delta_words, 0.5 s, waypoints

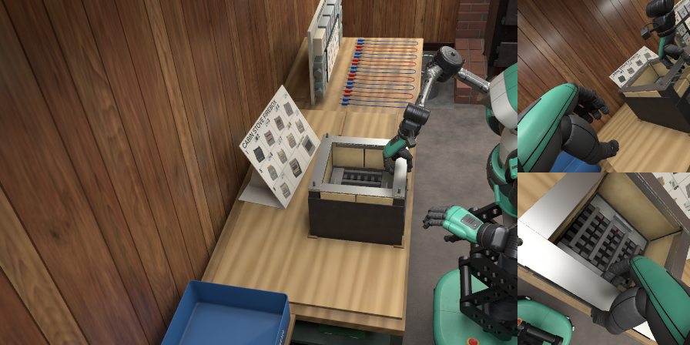R 345 1148 1352, 35 94 -5, -90 35 27, 24, tips 15 26 124, 24 69 125, 6 63 125, -10 43 56, -22 42 51. L 357 1022 961, -38 82 44, 53 58 -62, 42, tips 15 -18 125, 22 -75 126, 4 -75 125, -13 -76 122, -28 -77 109. Base. Camera 1360, -7 63 77, 99 11 0

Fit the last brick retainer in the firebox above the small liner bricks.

R left 6 up 2 away 1 tipaway 0 open 43t500475500i500521500m500525500r500498508l501497507 L right 0t500500500i500500500m500500500r500500500l500500500 B500500500
